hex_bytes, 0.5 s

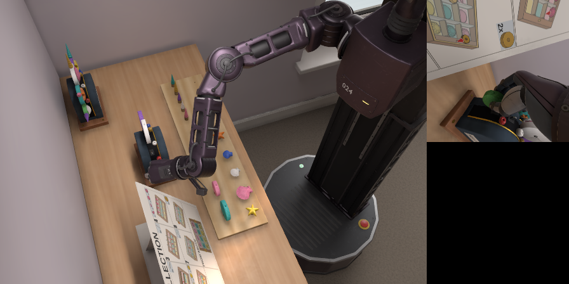R -161 1100 596, -24 80 55, -94 -5 -34, 7, tips 13 30 104, 20 50 105, 6 50 105, -8 34 48, -18 34 44. Base. Camera 1215, 0 84 54, 100 0 0

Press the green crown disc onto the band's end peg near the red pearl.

7C3803851800800800FFF800800800800800800800800800800800800800800800800800800
